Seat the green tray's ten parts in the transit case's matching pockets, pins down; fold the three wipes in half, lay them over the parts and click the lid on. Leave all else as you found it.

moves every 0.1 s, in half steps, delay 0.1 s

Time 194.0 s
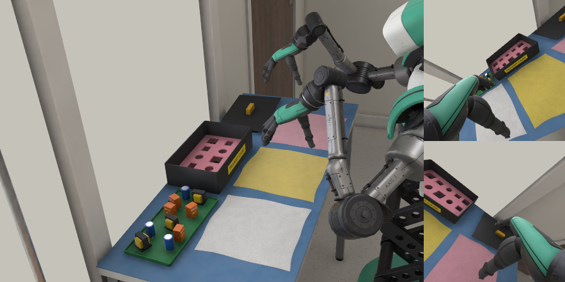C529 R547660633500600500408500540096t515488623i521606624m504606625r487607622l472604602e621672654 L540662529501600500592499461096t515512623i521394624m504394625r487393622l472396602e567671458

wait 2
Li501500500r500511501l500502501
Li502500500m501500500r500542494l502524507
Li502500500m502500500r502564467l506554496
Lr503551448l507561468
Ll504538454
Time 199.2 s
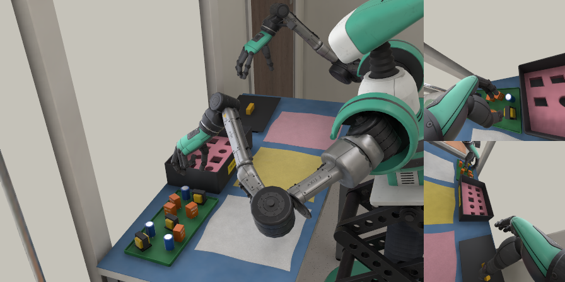C529 R528657650499600500413499451096t515488623i521606624m504606625r487607622l472604602e609665663 L472683535501600500599499511036t515479624i524428626m507428625r490460566l479461560e522669464

R518494526500472500500e508478509 L473516512500488500500
R514496518498480499500e504486505 L484510508500492503500
R509498512498488499500e502488504 L490504503500496503500
R504500505500494500500 L497502500
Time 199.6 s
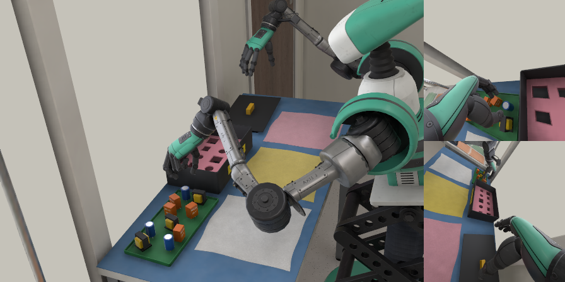C529 R532656656500600500424500435096t515488623i521606624m504606625r487607622l472604602e611661664 L466687538500600500598500520036t515479624i524428626m507428625r490460566l479461560e520670470

R502498501
hold
hold
L500504500
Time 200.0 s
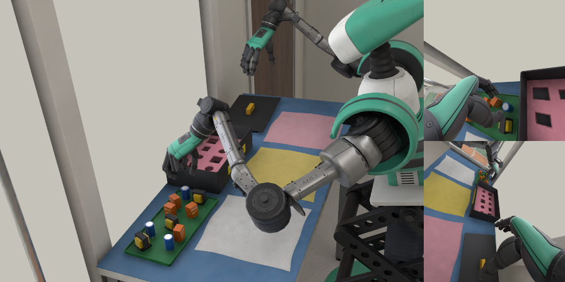C529 R532656657500600500426500433096t515488623i521606624m504606625r487607622l472604602e611660665 L465688538500600500598500521036t515479624i524428626m507428625r490460566l479461560e520671470

L500510500
L500520500
L500528500500502500500
L502536501
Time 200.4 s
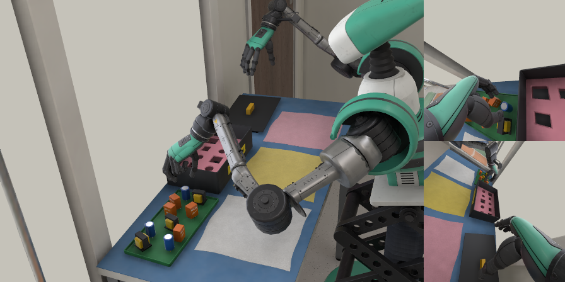C529 R532656657500600500426500433096t515488623i521606624m504606625r487607622l472604602e611660665 L465691538500600500598500520036t515479624i524428626m507428625r490460566l479461560e521671469

L502540501500502500500
L500540500500502500500e509506489
L500536500500502500500
L501524498
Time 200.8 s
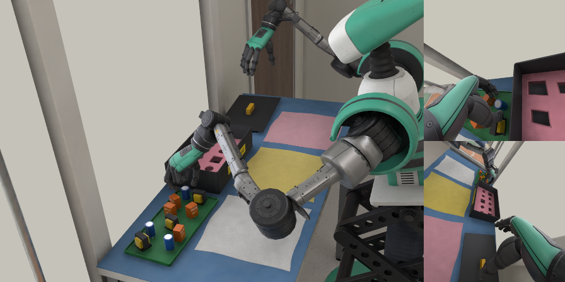C529 R532656657500600500426500433096t515488623i521606624m504606625r487607622l472604602e611660665 L465699538500600500598500519036t515479624i524428626m507428625r490460566l479461560e523674468

L503514500
L500506500
hold
hold
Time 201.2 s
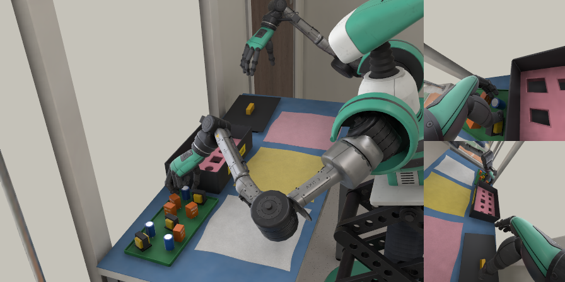C529 R532656657500600500426500433096t515488623i521606624m504606625r487607622l472604602e611660665 L465702538500600500598500519036t515479624i524428626m507428625r490460566l479461560e523674467

hold
Lt500496501i500506500m500505500
hold
Lt500496500i500506500m500505500
Lt500494500i500506500m500505500
Lt500494500i500506500m500505500
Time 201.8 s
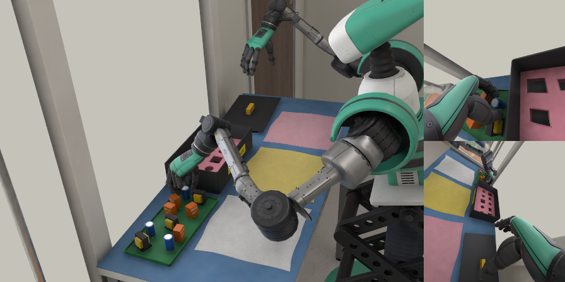C529 R532656657500600500426500433096t515488623i521606624m504606625r487607622l472604602e611660665 L465702538500600500598500518027t515475625i524434626m507433625r490460566l479461560e523674467

Li500506500m500505500
Lt500500499m500501500
Lt500494498i499503499m499503499
Lt501487497i499505498m499505498r500500497l500500498
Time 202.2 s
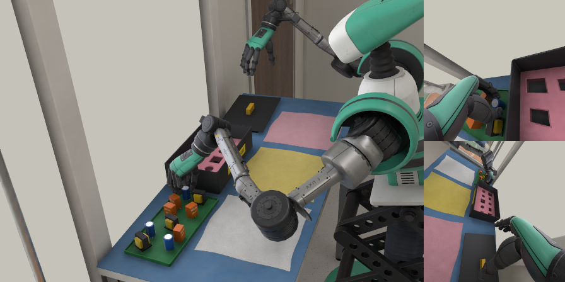C529 R532656657500600500426500433096t515488623i521606624m504606625r487607622l472604602e611660665 L465702538500600500598500518020t515473625i524439626m507436626r490460566l479461560e523674467

Lt501483495i499506497m499506497l500500497
Lr500500497
Lt501485496i499508498m500508497r500500497l501500497
hold
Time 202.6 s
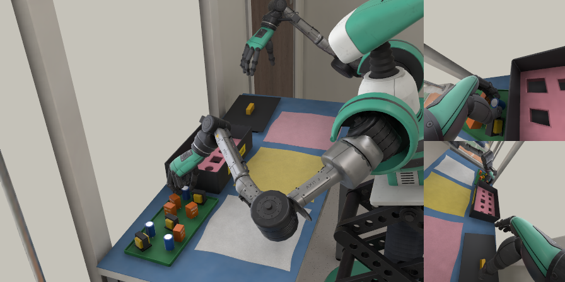C529 R532656657500600500426500433096t515488623i521606624m504606625r487607622l472604602e611660665 L465702538500600500598500518017t515470624i524439625m506436625r490460563l479461557e523674467

Li498508498r500500497l501499498
Lr500500497l500500498
L500494500
L500488500500502500500r499499497l500500498
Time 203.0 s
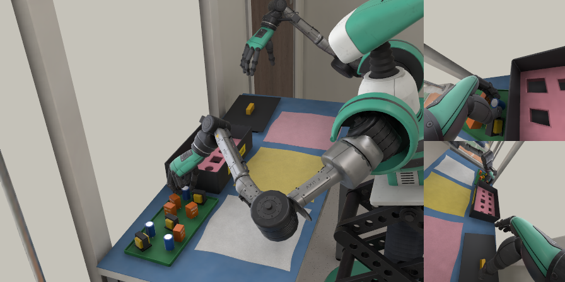C529 R532656657500600500426500433096t515488623i521606624m504606625r487607622l472604602e611660665 L465702538500600500598500518017t515471624i524440626m506437625r491460560l479460554e523674467

L503474500
L501458498
L500444500r500499499l500499499
L500434500
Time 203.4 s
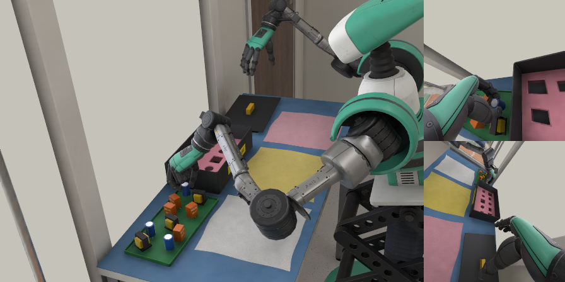C529 R532656657500600500426500433096t515488623i521606624m504606625r487607622l472604602e611660665 L465697538500600500598500518017t515471624i524440626m506437625r490459557l479460552e523673467

L502432501
L503432502r500499499l500499499
L507440513500504500500
L515452529500508500500
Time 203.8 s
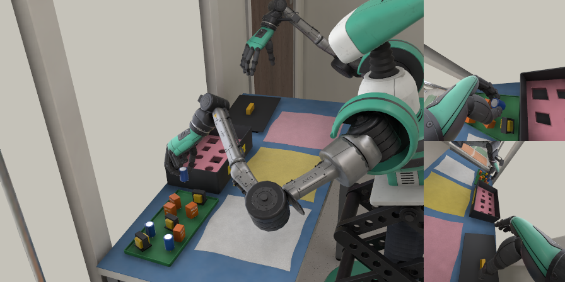C529 R532656657500600500426500433096t515488623i521606624m504606625r487607622l472604602e611660665 L466683539500600500598500518017t515471624i524440626m506437625r490458556l478459551e520669470

L526470551500512500500e484488533
R500500500 L537486572500516500500e486494545
L544494587500520500500e487498556
L545496591500522500500e490500561
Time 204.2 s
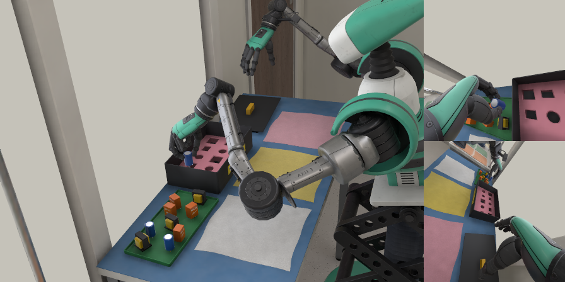C529 R532656657500600500426500433096t515488623i521606624m504606625r487607622l472604602e611660665 L470676548500600500600500509017t515471624i524440626m506437625r490458556l478459551e516667477

L547500593500522500500e492500562
L547500593500520500500
L545500591500520500500
L545500591502522501500
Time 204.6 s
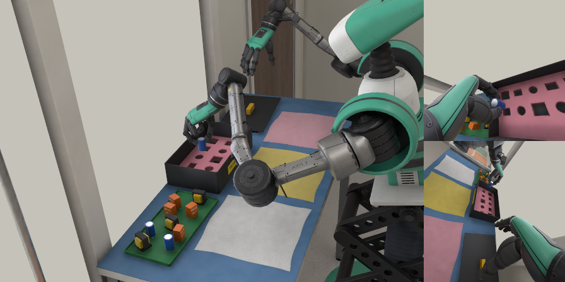C529 R532656657500600500426500433096t515488623i521606624m504606625r487607622l472604602e611660665 L480676567500600500600500494017t515471624i524440626m506437625r490458556l478459551e515666491

L545502588503520500500
L542508583501516498500
L535518573500512500500
L527530559502508501500e507504536
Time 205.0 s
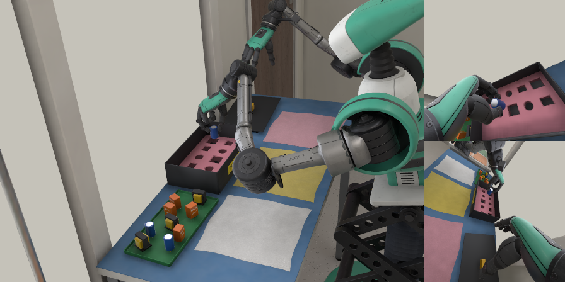C529 R532656657500600500426500433096t515488623i521606624m504606625r487607622l472604602e611660665 L489677586501600500598499481017t515471624i524440626m506437625r490458556l478459551e516666505

L519540540
L512546524
L506550512
L502550504
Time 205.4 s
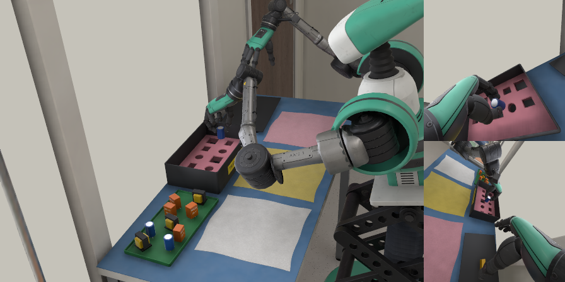C529 R532656657500600500426500433096t515488623i521606624m504606625r487607622l472604602e611661665 L493685595500600500597500477017t515471624i524440626m506437625r490458556l478459551e517668510

L500540500500500500500
L500526500
L500512500
L500504500
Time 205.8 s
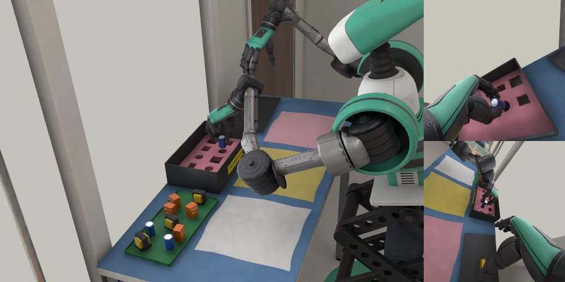C529 R532656657500600500426500433096t515488623i521606624m504606625r487607622l472604602e611661665 L494693596500600500597500477017t515471624i524440626m506437625r490458556l478459551e519672509

hold
hold
hold
L500504500500500503500
L500508500504500505500
